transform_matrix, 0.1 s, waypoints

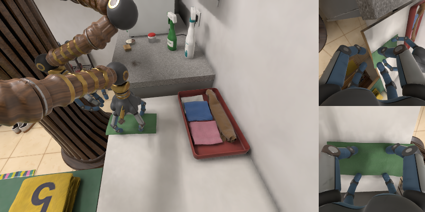R 529 -87 839, -1 1 -100, -92 40 1, 113, tips 0 -67 179, 67 0 179, 0 66 179, -66 0 178. L 341 -54 883, 67 6 -74, 46 75 47, 53, tips 0 37 179, 37 0 179, 0 -36 179, -36 0 179. Base. Camera 834 -444 1419, -26 62 -74, 94 33 -5
right matrix: -0.401 -0.916 -0.007 0.529 -0.916 0.401 0.006 -0.087 -0.003 0.009 -1.000 0.839; gripper: 0.113; thumb: 0.000 -0.067 0.179; index: 0.067 0.000 0.179; middle: 0.000 0.066 0.179; ring: -0.066 0.000 0.178
left matrix: -0.584 0.461 0.669 0.341 0.658 0.751 0.057 -0.054 -0.476 0.473 -0.741 0.883; gripper: 0.053; thumb: 0.000 0.037 0.179; index: 0.037 0.000 0.179; middle: 0.000 -0.036 0.179; ring: -0.036 0.000 0.179
base: 0.000 0.000 0.000

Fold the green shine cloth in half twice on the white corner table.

right matrix: -0.311 -0.950 -0.008 0.524 -0.950 0.311 0.007 -0.089 -0.004 0.010 -1.000 0.838; gripper: 0.114; index: 0.068 0.000 0.179; middle: 0.000 0.067 0.179; ring: -0.067 0.001 0.179
left matrix: -0.587 0.463 0.664 0.341 0.658 0.751 0.057 -0.055 -0.472 0.470 -0.746 0.884; thumb: 0.000 0.036 0.179; index: 0.036 0.000 0.179
base: 0.000 0.000 0.001
